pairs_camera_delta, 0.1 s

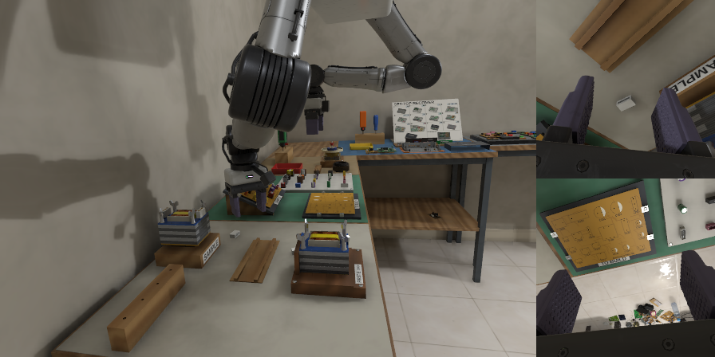R 161 -170 1118, 6 97 25, 30 -26 92, 94. L -49 74 816, 7 97 25, -92 16 -37, 56. Base. Camera 379, -7 -97 -25

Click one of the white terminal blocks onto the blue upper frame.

R: position x=+0 y=+0 z=+0 | L: position x=-23 y=-1 z=+34 rotation rx=-1.3 ry=-18.5 rz=-4.9 | base forward=+0 left=+0 turn_left=+0.0
